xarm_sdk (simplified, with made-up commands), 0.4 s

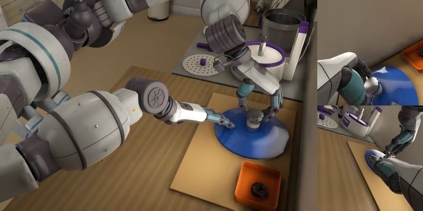R 623 -164 14, 7 3 -100, 75 66 7, 35, tips 73 128 92, 38 177 120, 5 189 126. L 785 -54 84, 1 0 -100, -100 -8 -1, 34, tips 11 -33 151, 31 -90 154, 7 -84 153. Base. Camera 785 -792 676, -29 71 -64, 93 38 -1
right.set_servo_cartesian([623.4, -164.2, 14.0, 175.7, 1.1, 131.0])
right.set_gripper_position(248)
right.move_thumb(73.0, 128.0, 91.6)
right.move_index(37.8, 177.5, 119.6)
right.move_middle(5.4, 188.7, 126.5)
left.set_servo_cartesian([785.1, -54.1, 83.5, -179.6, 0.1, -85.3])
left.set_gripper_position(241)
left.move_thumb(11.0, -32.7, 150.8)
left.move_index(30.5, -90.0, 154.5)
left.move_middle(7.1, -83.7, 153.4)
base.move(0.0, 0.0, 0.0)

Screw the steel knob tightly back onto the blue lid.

right.set_servo_cartesian([623.3, -166.8, 5.0, 179.7, 0.4, 130.0])
right.set_gripper_position(143)
right.move_thumb(72.7, 127.6, 91.6)
right.move_index(37.1, 176.9, 119.0)
right.move_middle(1.3, 175.8, 139.7)
left.set_servo_cartesian([784.9, -56.4, 82.8, -179.9, 0.0, -86.5])
left.set_gripper_position(136)
left.move_thumb(18.0, -52.3, 147.2)
left.move_index(30.0, -69.9, 149.5)
left.move_middle(7.8, -78.5, 151.1)
base.move(0.0, -0.3, 0.0)
